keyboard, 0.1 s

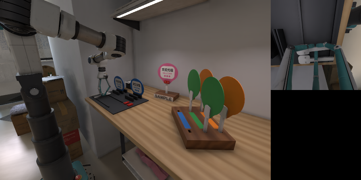R -293 363 1009, -6 100 -5, -98 -7 -17, 13, tips 0 -12 197, 9 1 197, -15 9 199. Base. Camera 1209, -1 31 95, 100 4 0

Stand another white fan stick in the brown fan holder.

> r8 x13 thumb 0 -3 2 index 3 3 1 middle -4 1 1
